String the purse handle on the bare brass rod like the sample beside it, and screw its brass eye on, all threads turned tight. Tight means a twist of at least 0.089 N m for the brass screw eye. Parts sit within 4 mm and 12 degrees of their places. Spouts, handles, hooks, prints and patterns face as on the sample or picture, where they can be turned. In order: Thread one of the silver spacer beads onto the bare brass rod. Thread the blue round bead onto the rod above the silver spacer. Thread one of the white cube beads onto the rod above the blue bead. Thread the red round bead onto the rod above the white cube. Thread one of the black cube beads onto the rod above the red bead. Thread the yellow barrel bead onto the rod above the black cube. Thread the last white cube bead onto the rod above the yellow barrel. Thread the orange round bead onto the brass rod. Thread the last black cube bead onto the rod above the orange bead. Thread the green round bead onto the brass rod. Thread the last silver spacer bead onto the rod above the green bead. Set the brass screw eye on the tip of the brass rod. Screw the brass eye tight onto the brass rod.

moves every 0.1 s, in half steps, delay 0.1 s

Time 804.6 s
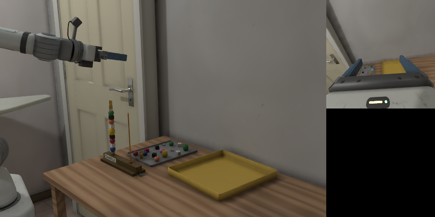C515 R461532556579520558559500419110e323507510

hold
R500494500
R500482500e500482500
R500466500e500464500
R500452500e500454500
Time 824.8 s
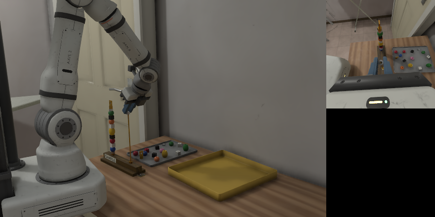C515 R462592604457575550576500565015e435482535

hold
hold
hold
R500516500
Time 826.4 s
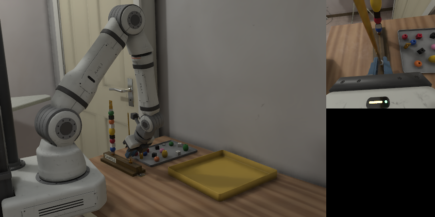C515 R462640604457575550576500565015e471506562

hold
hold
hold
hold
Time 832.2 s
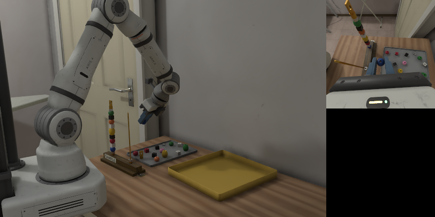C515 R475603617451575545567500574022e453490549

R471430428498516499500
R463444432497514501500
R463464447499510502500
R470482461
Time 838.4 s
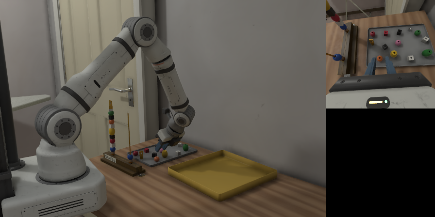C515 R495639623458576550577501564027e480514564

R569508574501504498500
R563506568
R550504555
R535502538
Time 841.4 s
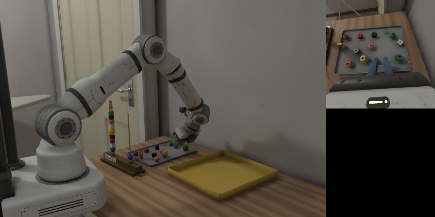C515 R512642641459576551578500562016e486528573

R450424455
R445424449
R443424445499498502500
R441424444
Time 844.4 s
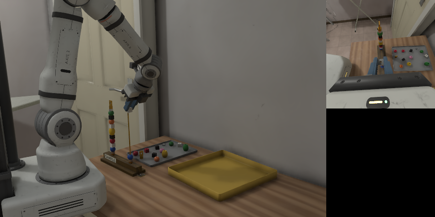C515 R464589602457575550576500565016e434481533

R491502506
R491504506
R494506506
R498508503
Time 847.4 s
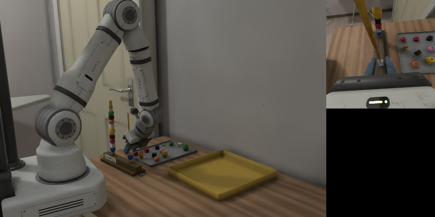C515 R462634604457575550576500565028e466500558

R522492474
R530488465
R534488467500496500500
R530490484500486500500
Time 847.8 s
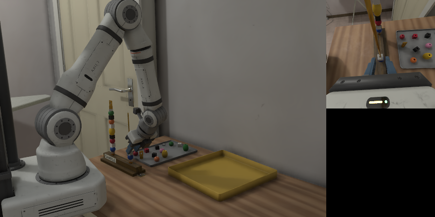C515 R466632599457575550576500565028e468500555

R523494505500474500500
R515498522498466499500
R511498531498464499500
R506500538500462500500
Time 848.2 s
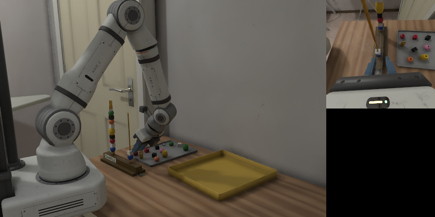C515 R471631600449576541562500578028e470502556

R504504541500462500500
R499508545500462500500
R497508548500462500505
R495510552502462501500
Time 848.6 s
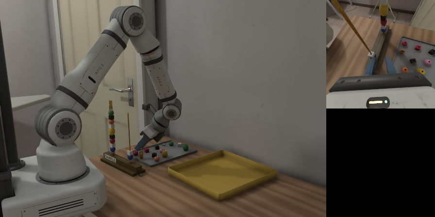C515 R472632607441576527542500591028e471506563

R492512555502464501500
R490514558500464500500
R487514559500464500500
R485518562501462498500
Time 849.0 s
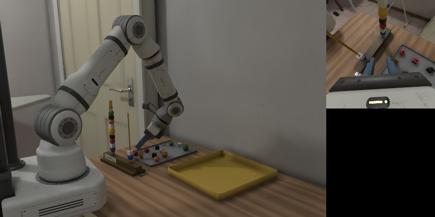C515 R470634618435575510516500599033e471514574

R484520564503462499500
R482520567502462501500
R482520567500464500500
R483520558500470500500
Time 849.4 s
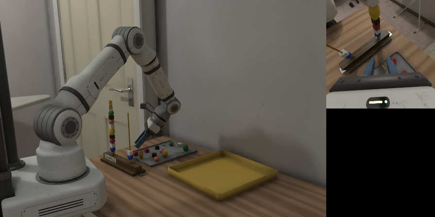C515 R467638632435575493489500599033e468524587

R486514543500478500500
R492508523
hold
hold
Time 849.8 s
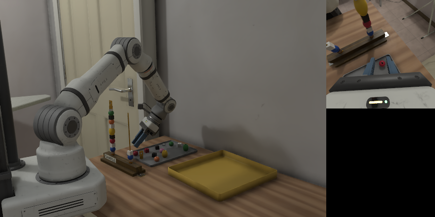C515 R464641641437575482472500596033e465532595

hold
hold
R500510500500502500500
R498522499500506500500
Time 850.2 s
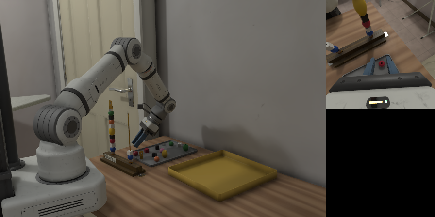C515 R464641641437575482473500596033e465532595

R497534501500508500500
R497538501500506500500
R500534500
R500526500
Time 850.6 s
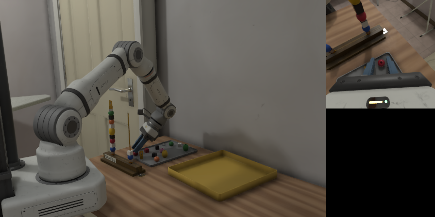C515 R464649641436575485477500597033e467537597

R500512500
hold
hold
R500500500500502500486
hold
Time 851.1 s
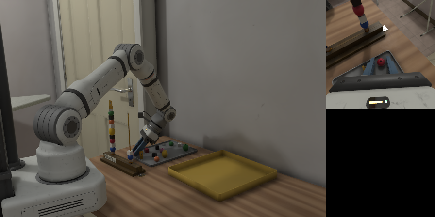C515 R464650641436575485477500597033e467538597

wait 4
R500500500500500500496
hold
hold
R498482499
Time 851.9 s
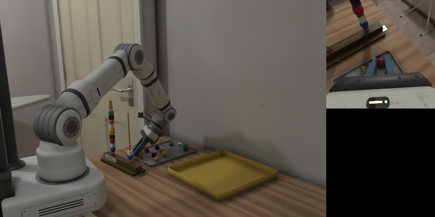C515 R464650641436575485478500598023e467538597

R499464497
R501448498
R502442497500502500500
R508436484500510500500
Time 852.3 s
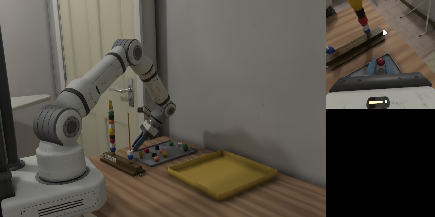C515 R464641641436576486478500598023e465531594

R515428469500520500500
R521422457500528500500
R525420452500532500500
R524422449500536500500
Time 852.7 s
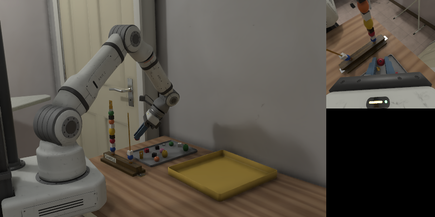C515 R467628634435576496493500600023e465521586

R524424446500536500500
R521428447500536500500
R517430449499536502500
R514432449499536502500
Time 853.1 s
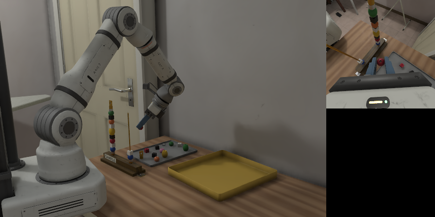C515 R472611622436576515523500597023e462502566

R511436450500536500500
R506440451500536500500
R499444451500536500500
R492448454500536500500
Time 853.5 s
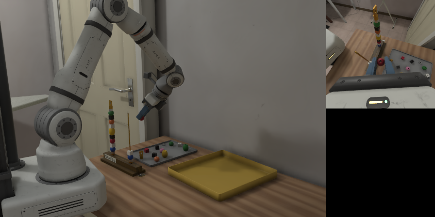C515 R474599612442575531547500588023e454491551

R486454455500536500500
R479462455499536502500
R473468458499534502500
R470478466500530500500
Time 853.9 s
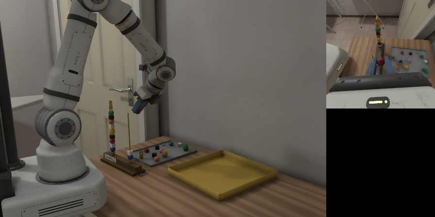C515 R470590603452575545568500573023e442483537

R469486475498524499500
R481494485
R493498496500504500500
hold
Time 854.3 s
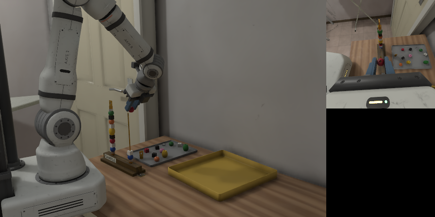C515 R466588599458576550576500565023e434481532

hold
hold
hold
hold
R499500502
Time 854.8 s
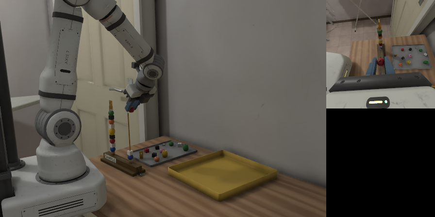C515 R466588599457575550576500565023e434481532

R495500504
R493502507
R492502509
R492500509
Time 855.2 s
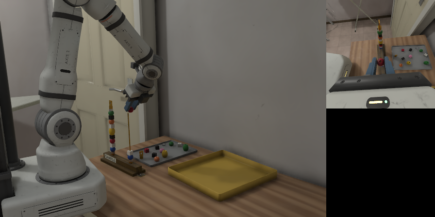C515 R465589601457575550576500565023e434481532

R493500507
R493500507
R493502507
R493502507
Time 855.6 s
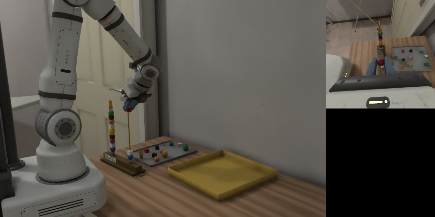C515 R463589602458575550576500565023e434481533

R491502506
R494504506
R496508502
R499510502
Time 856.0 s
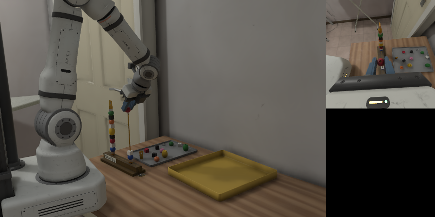C515 R462590603457575550576500565023e434481533

R500510500
R500510500
R500510500
R500508500
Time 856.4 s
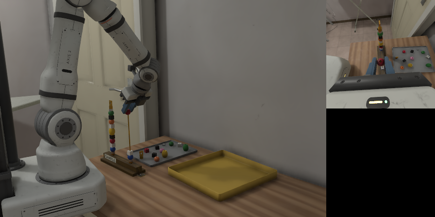C515 R462592604457575550576500565023e435482534

hold
hold
hold
R500516500
R500536500
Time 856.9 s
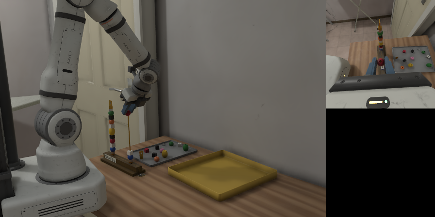C515 R462593604458575550576500565023e436482535

R500562500
R502580501
R500594500
R502600501
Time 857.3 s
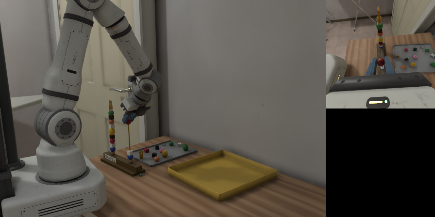C515 R462604604457575550576500565023e444485541

R500596500
R500586500
R500564500
R500542500498500499512
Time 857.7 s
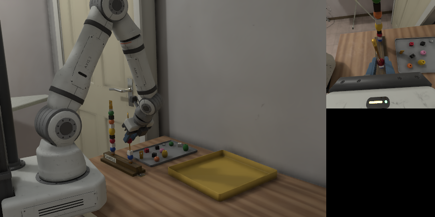C515 R462624604457575550576500565023e459494553

R501520498
R500506500
hold
hold
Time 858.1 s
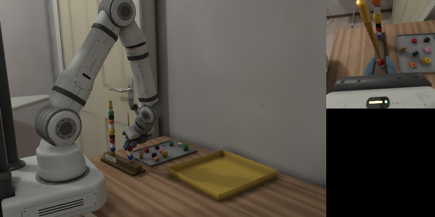C515 R462630604457576550576500565034e463497556

hold
R510496485
R520492473
R529490467
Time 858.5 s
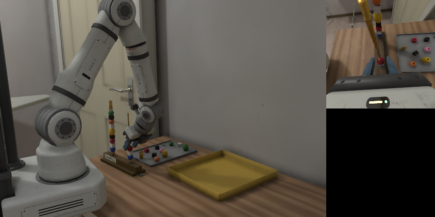C515 R463629602458576550576500565035e463497555

R533492472
R536498493500502500500
R539504516
R539510543500504500500
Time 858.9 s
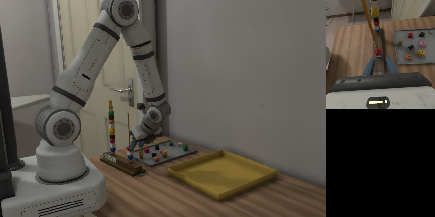C515 R471628599458576550577500564035e467498552

R539516561498506499493
R536518579497510498500
R533520591498516496500
R527520597498520496500
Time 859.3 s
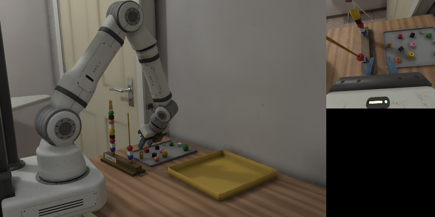C515 R479632615462577551581500559028e469503560

R525520600495522497500
R524518602495522497500
R522520601495524497500
R520518600495524497500
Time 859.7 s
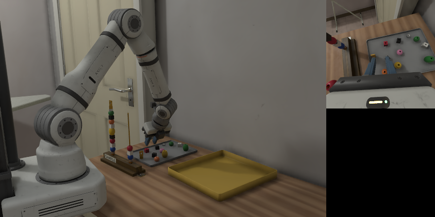C515 R484636635472579554589501546028e468509571

R520518600495524497500
R521518598495524497500
R519518591495524497500
R515512572497518498500
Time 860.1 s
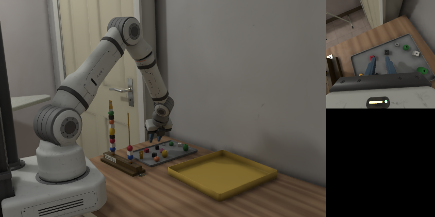C515 R487639653481582554595501533028e466514579

R510508550499512497500
R507504526499508497500
hold
R500498500500500500500
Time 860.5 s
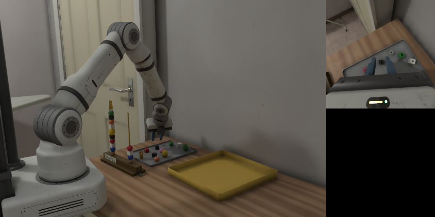C515 R489641662486583554597500525028e464518585

hold
hold
hold
R500510500500498500500
R500524500
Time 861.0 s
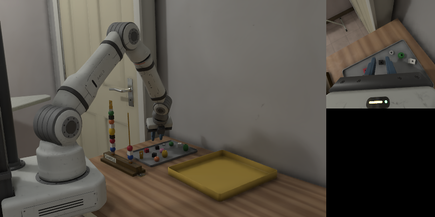C515 R489641662486583554597500525028e464519585

R500536500500496500500
R498538499
R498534499
R500526500
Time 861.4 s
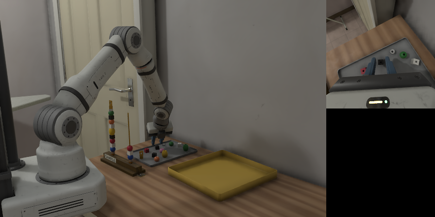C515 R489648662485583554596500527028e467524588

R500514500
R500504500
hold
R500498500500500500486
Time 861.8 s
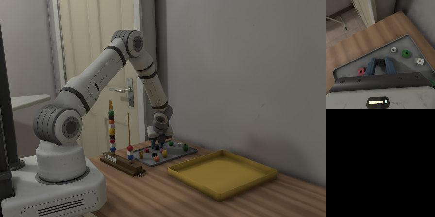C515 R489651662485583554596500527028e467525589

hold
hold
hold
hold
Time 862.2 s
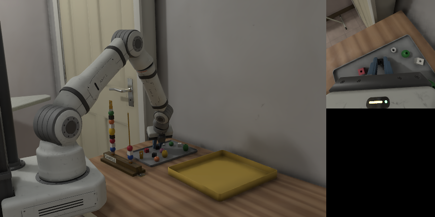C515 R489651662485583554596500527016e467525589

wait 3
R500482500
R498464499
R498448489500498500500
R495442475500496500500
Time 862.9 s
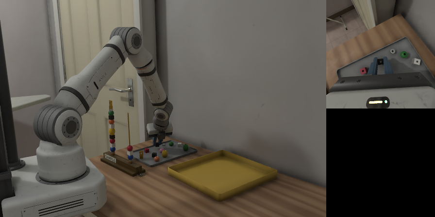C515 R489645661485583554596500528016e465521586

R495434453500492500500
R490426436500490500500
R486422424500488500500
R485422421499486502500
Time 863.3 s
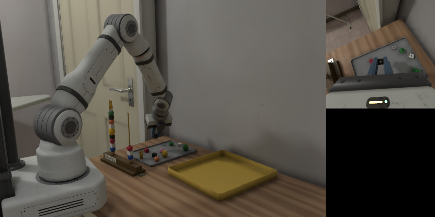C515 R487630649482583553594499534016e462508575

R484424420499486502500
R484426420500486500500
R480426417500484500500
R477426418499484502500
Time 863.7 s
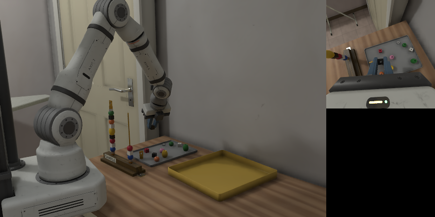C515 R484615633476583551590499543016e455495560

R477428418499484502500
R472430419499484502500
R467432419500484500500
R462434420500482500500
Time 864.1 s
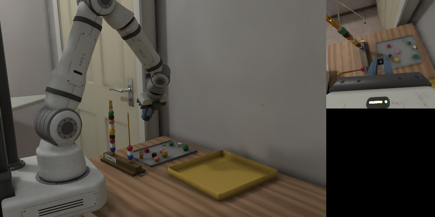C515 R479602618471583548586500551016e448488549

R454440424500482500500
R450448431499482502500
R452464446497484501500
R460480466497488501500
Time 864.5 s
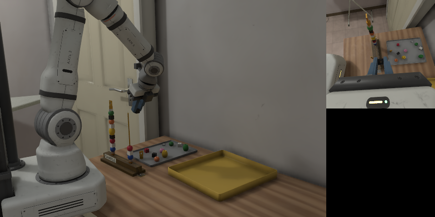C515 R469590602466583544578499562016e433481533

R477492485499492502500
hold
hold
R500500500
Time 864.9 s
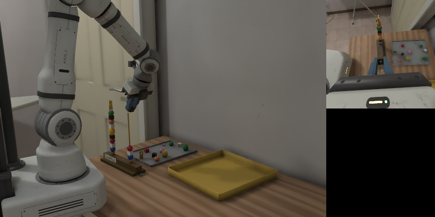C515 R466589600464583543576500565016e431480531

hold
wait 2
R498500503
R494502506
R491502506
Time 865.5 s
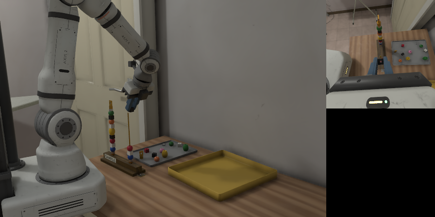C515 R465589600463583543576500565016e431480531

R491502506
R493500507
R492500509
R492502509
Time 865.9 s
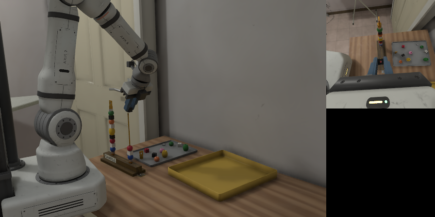C515 R464589602463583543576500565016e430480531

R490502508
R492504504
R495506504
R499510502
